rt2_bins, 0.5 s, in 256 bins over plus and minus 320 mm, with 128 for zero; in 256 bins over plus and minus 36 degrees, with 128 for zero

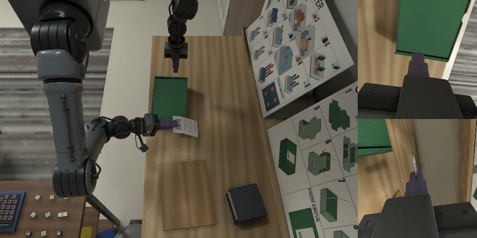R 315 -221 922, 94 20 -26, 26 1 96, 0. L 324 50 941, -1 -17 -99, -100 5 0, 0. Base. Camera 316 -733 1831, 2 51 -86, 100 -1 1

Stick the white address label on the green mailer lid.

0 112 172 127 128 128 117 254 128 128 128 128 128 128 255 128 128 128
